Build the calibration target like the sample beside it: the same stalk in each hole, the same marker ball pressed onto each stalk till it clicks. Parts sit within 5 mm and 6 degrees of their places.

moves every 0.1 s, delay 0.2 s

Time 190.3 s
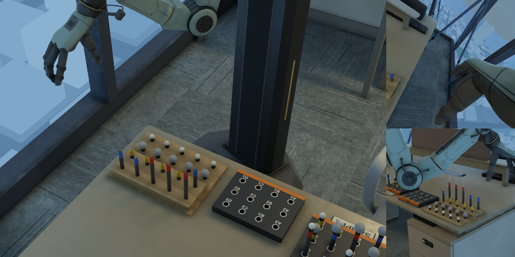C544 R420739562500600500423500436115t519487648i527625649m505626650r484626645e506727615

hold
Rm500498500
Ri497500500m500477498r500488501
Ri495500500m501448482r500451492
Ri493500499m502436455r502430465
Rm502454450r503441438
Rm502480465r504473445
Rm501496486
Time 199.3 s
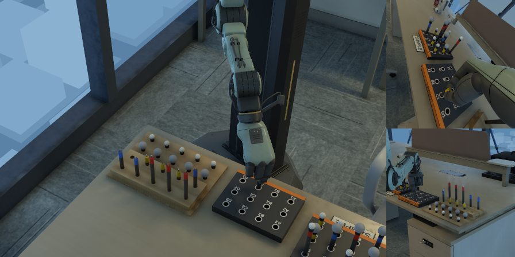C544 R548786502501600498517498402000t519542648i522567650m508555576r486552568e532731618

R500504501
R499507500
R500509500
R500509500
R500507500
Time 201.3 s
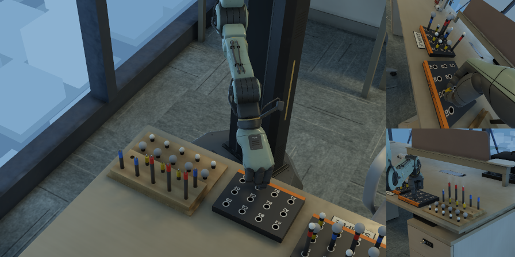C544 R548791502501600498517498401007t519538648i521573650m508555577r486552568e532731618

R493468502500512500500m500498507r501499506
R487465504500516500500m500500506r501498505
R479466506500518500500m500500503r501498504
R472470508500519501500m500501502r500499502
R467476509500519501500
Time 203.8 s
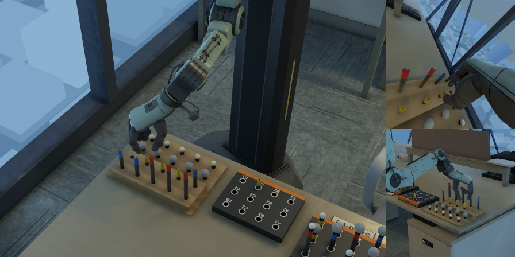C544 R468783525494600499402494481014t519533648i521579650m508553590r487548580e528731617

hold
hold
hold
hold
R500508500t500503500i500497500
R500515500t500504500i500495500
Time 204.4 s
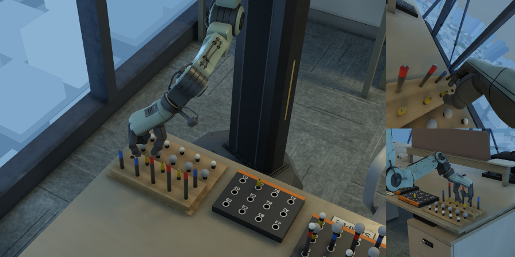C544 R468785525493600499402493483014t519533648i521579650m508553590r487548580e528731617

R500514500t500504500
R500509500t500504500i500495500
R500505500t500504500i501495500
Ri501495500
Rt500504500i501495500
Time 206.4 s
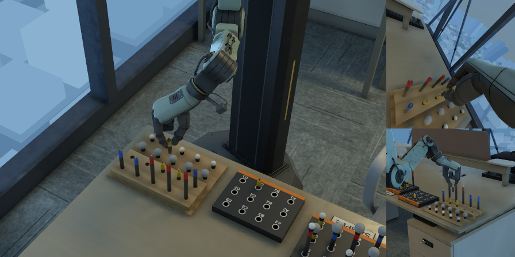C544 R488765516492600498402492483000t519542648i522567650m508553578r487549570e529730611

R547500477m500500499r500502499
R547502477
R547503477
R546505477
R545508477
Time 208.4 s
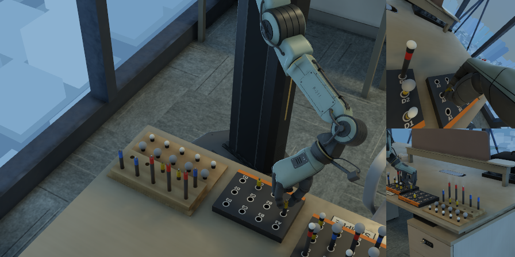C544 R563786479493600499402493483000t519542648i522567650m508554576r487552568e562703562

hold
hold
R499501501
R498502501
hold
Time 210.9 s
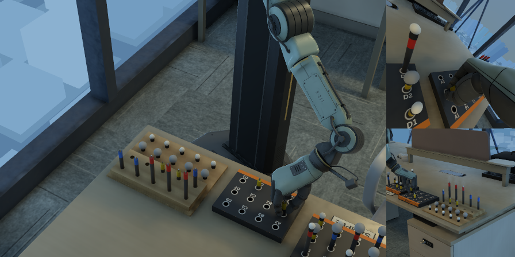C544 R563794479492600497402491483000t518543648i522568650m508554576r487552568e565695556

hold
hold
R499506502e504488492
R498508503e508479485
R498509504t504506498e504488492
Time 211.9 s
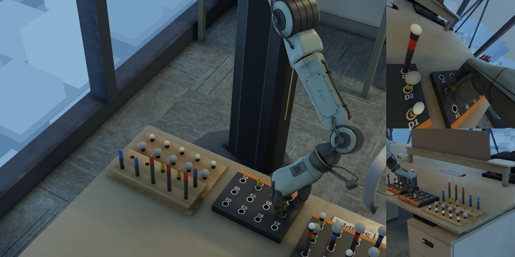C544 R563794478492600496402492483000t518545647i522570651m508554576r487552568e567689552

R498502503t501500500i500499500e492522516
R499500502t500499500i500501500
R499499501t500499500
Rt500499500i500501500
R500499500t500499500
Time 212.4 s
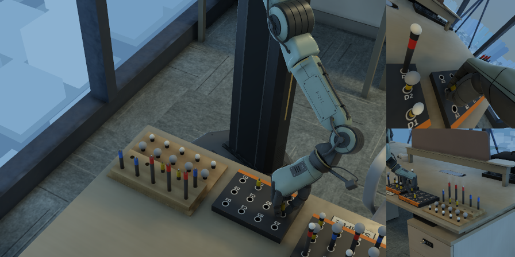C544 R563794478492600497402492483000t518544647i522572651m508554576r487552568e565695556

R500499500t500495500i499505499m500500501r500500501
Rt501489501i499509499m500500502r500498505
Ri499507499m500499508r500499506
Rt501494501m500499505r500499506
Rt501496501m499499508r500499506
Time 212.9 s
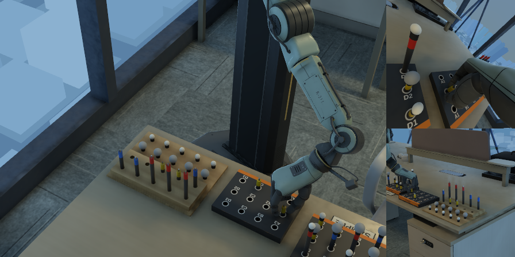C544 R563793478492600497402491483012t518535648i521579650m508553579r487551572e566695556

Rt501497501m499500506r500498505
Rt501497501m500500506r500498504
hold
Ri500499500m500500502
Rt501498501
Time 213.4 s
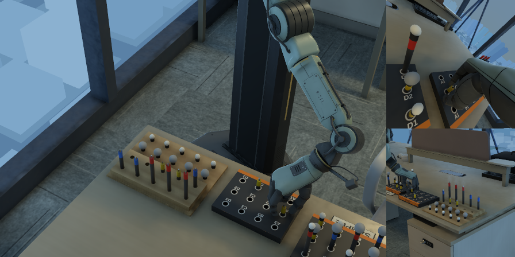C544 R563793478492600497402491483015t519532648i521580650m508552589r487548579e565695556

R500495500
R500488500
R499483501t500501500
R496479502t500502499
R493476503500501500500t500502499
R489475505500502500500
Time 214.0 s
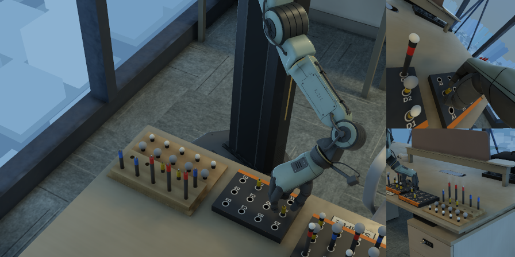C544 R563789478492600497402491483016t520531649i521579650m508552589r487548579e563701561

R481477508
R474480512500501500500
R467482515501502500500
R460484518501503500500
R454487520
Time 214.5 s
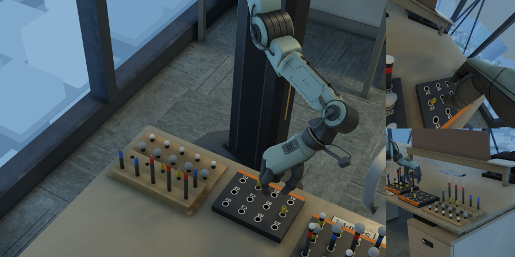C544 R553775483492600497401492485014t520533648i521579650m508552589r487548579e553714574

R453491520500502500500
R453494521501503501500
R452497521501503501500
R452499521500503500500
R453501521
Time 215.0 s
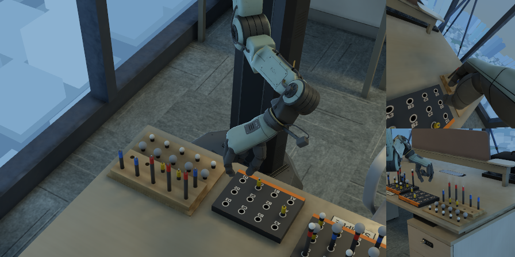C544 R528769495493600499401493490014t520533648i521579650m508552589r487548579e540723587

R454503521501502501500
R454504520501503501500
R458506518
R465509516500502501500
R474510512
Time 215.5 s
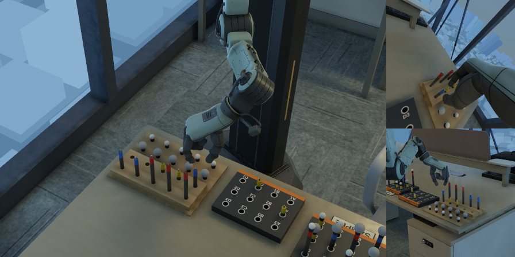C544 R502770506494600500400494494014t520533648i521579650m508552589r487548579e532727599

R484509507
R493507504
R498504502500501500500
hold
R500499499
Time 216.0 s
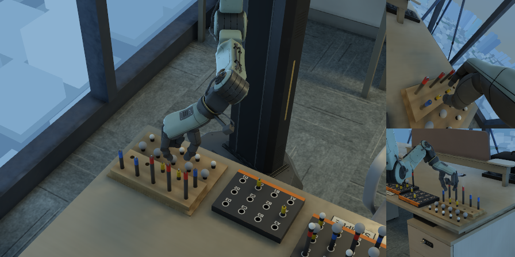C544 R491775511493600500400493496014t520533648i521579650m508552589r487548579e530728603

hold
hold
R500501500
R500506500e500506501
R500513500e500514501
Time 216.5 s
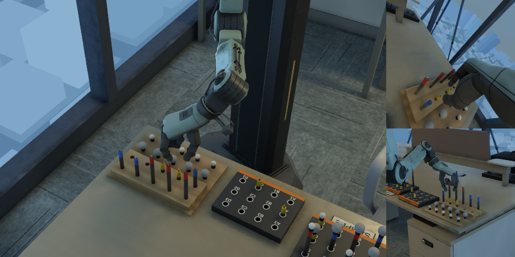C544 R491775511493600500400493496014t520533648i521579650m508552589r487548579e530728602

R500519500e500519500
R500520500e500520500
R500516500e500518500
R500508500e500511500
hold
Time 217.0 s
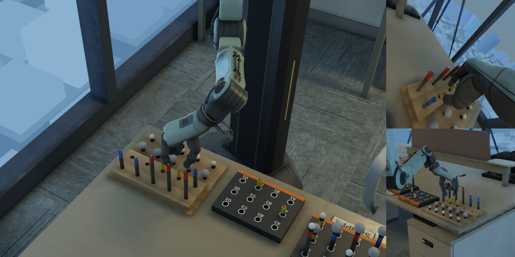C544 R491783511493600500400493496014t520533648i521579650m508552589r487548579e530736602

hold
hold
hold
R500509501t500501500i500498500
R500516501t499504500i500495500
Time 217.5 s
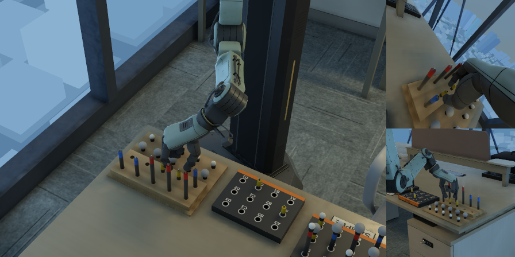C544 R491785511493600500400493496014t520533648i521579650m508552589r487548579e530738602

R499514500
R499509500t499504500i500495500
R500505500t500503500i500495500
Rt500503500i500495500
Rt501503500i501495500
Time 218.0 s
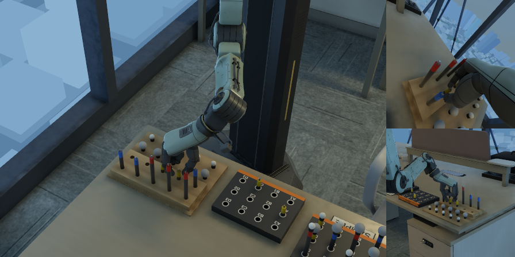C544 R491791511493600500400493496006t519537648i521573650m508552589r487548579e530739603

R500500500t500504500i501495500
Rt500504500i501495500
Rt500500499i500498499
R500499500t501503499i501495498m500500499r500500499
R500491500t501508498i501492497m500500496r500500497
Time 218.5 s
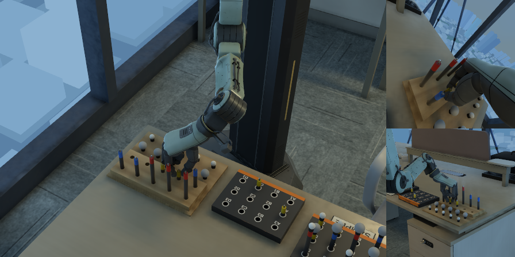C544 R491791511493600500400493496001t519540649i522568651m508552589r487548579e530739603

R500481500t501510498i501491497r500500496
R501470500500499500500m500500496
R504461499500498500500t501510497i502490497m500500496r500500497
R510458497500497500500m500500496r500500497
R517459494501497500500m500500496r500500497
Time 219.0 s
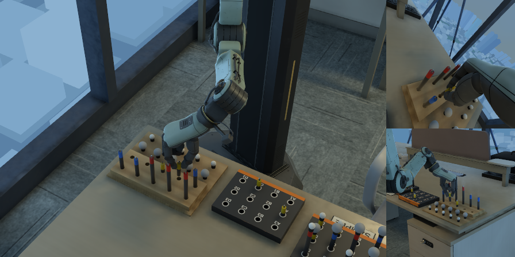C544 R492778511493600499400493495000t520541648i522567650m508552584r487548575e530738602

R526467492501498500500m500500496r500501497
R534477489500498500500m500500496r500501497
R540490487501497500500
R544501486501497500500m500501497r500501497
R544512486500497500500
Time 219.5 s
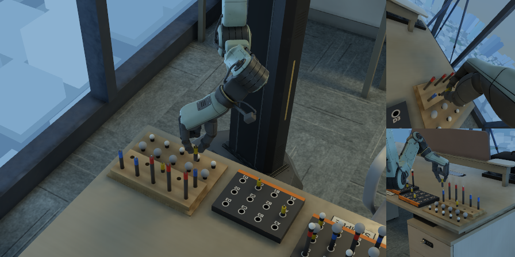C544 R508762506493600499401493489000t520541648i522567650m508553578r487549570e534736595

R541520487500497499500
R535528489500497499500r500502499
R528533491500497499500
R516533495
R506530499499499499500
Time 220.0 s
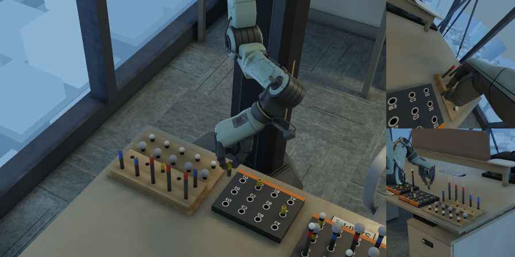C544 R529775499492600500402492484000t520541648i522567650m508554576r487552568e541734591

R501523500
R500515500
R500507500
hold
hold
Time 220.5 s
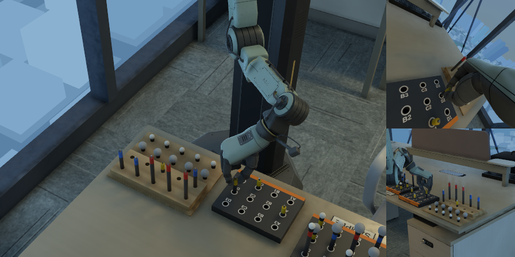C544 R531786499493600499402493483000t520541648i522567650m508554576r487552567e541735592

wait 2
R499501501
R499502502
hold
R500501500
R500503500
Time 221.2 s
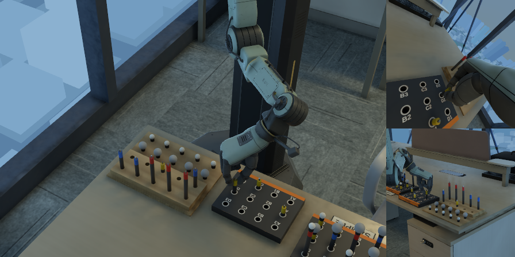C544 R530786499493600499402493483000t520541648i522567650m508554576r487552567e541735592

R500505500
R500507500
R500509500
R500509500
R500507500
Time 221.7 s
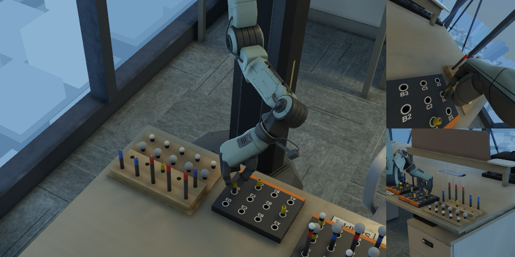C544 R530789499493600499402493483000t520541648i522567650m508554576r487552567e541735592

R500504500
hold
hold
hold
hold
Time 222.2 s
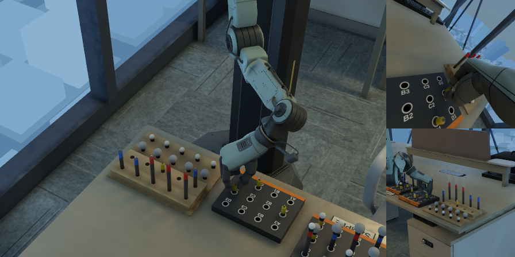C544 R530791499493600499402493483000t520542648i522567650m508554576r487552567e541735592

Rt501504499i501495498
R500500500t501500500i500499500
Rt500499500i500501500
R499500500
Rt500499500i500501500
Rt500499500i500501500
Rt500495500i499506500m500500501r500500501
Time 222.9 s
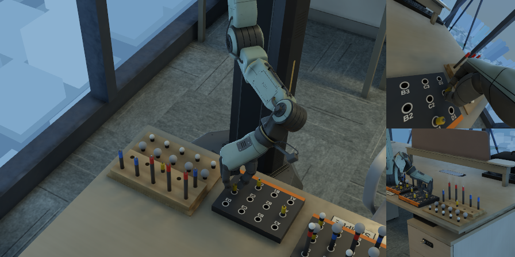C544 R530791499493600499402493483002t520540648i522568650m508554576r487552567e541735592

R500494500t500491500i498511499m500500502r500498505
R500485500t500493500i498509500m500499508r500497508
R499476501t500497500m500499506r500497508
R495469502t500501500m500497506r500499506
R485468506500502500500m500498505r500500504
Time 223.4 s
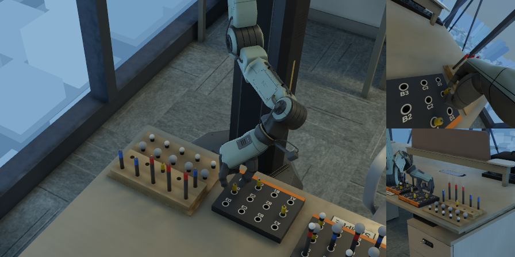C544 R530787499493600499402493483015t520532648i521579650m508553581r487549574e541735592

R473471510501503500500
R464476514501503500500
R458481516500503501500m500501502r500500501
R455487516500502501500
R454492517500502501500
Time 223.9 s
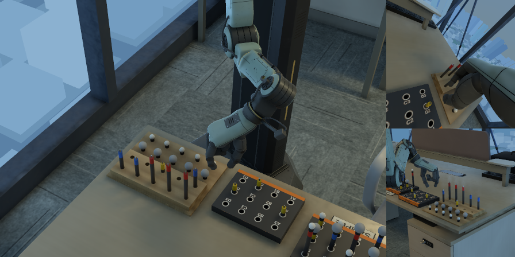C544 R517771504494600499401494487013t520533648i520580651m508550587r487549579e536737596

R454498517500503501500m500501502
R454504517500503501500
R457511516500503501500m500501501
R462519514500503501500
R471525511500503501500
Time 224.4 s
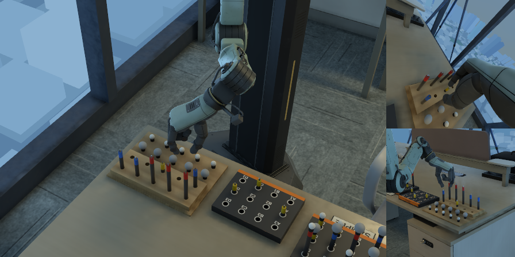C544 R494769513493600499401493491014t520533648i520580650m508552589r487549580e531739603

R482528507
R491526503500501501500
R497520501500501500500
R500511500
hold
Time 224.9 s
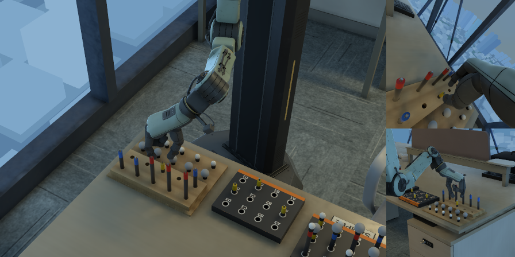C544 R480782518493600500400493495014t520533648i520579650m508552589r487549580e528740608

hold
hold
hold
R500508500t499501500i500496499
R501515500t500504500i501493500
R501514500
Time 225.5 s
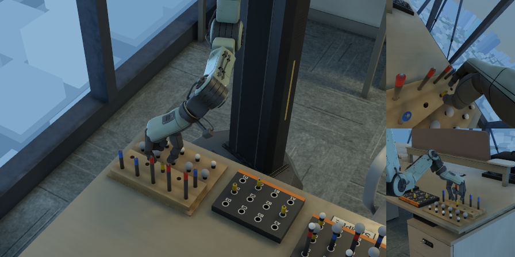C544 R480784518493600500400493496014t520533648i520579650m508552589r487549580e528740608

R500510500t500504500i501495500
Rt500503500i501494500
Rt500503500i501494500
R500500500t500504500i500495500
Ri500494500
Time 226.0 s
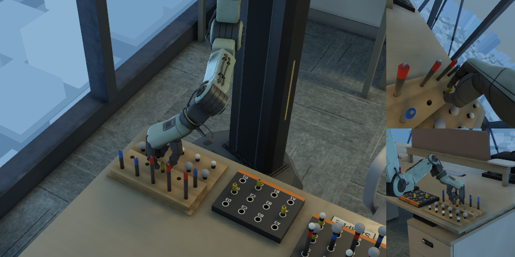C544 R480791518493600500400493496004t520538648i522570651m508552589r487549580e528740609

Rt500501500i500497499
Rt500504498i501493497m500500498r500500498
R500499500t501508497i502490495m500499496r500500496
R500490500t501511497
R501480500t501511497i502490496m500500496r500500496
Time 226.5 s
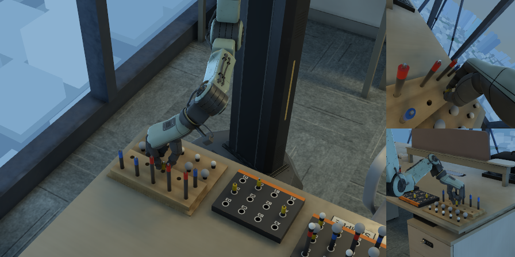C544 R480790518493600500400493496001t519539649i522565651m508552588r487549579e528740609

R507474499500499500500m500500496r500500497
R516473498500497500500m500500496r500500497
R530478495500495500500m500500496r500501497
R542485494501494500500
R549492492501494500500t501509498m500500496r500501497
